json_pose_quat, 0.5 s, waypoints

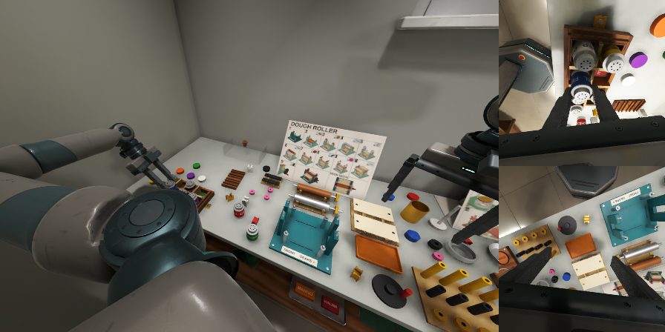R 575 32 266, 0 0 -100, 0 100 0, 128. L 120 696 95, 33 -34 -88, 71 70 0, 43. Base. Head 55 38. Camera 103 73 607, 45 64 -62, 82 -58 0
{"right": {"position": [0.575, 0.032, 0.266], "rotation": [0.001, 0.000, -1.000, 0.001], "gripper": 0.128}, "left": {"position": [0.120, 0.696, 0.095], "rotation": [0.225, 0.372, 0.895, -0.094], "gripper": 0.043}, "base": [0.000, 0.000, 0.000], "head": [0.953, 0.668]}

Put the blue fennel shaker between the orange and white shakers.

{"right": {"position": [0.575, 0.033, 0.266]}, "left": {"position": [0.120, 0.696, 0.066], "rotation": [0.224, 0.372, 0.896, -0.094], "gripper": 0.033}}
